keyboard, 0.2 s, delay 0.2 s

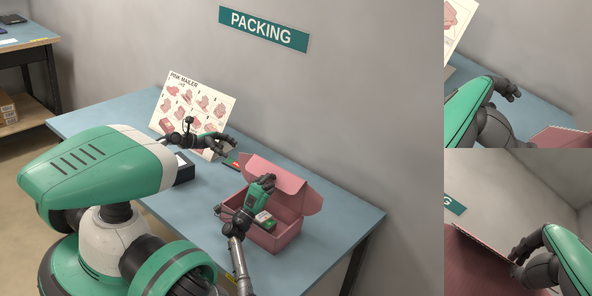R 221 857 1146, 70 -3 72, -2 -100 -3, 2, tips 16 41 124, 24 57 127, 7 59 126, -10 43 56, -22 42 51. L 81 871 1352, 87 33 -35, -38 0 -93, 75, tips 15 -2 124, 24 -92 125, 6 -92 125, -10 -40 66, -22 -39 59. Base. Camera 1911, 3 54 84, 100 -6 0

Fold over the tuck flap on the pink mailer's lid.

R> a3 r16 s2 k2 q1 j2 z4 thumb 1 -3 0 index 0 2 0 middle 1 2 0 L> d16 f1 s15 x33 thumb 0 -6 0 index 0 5 0 middle 0 6 0
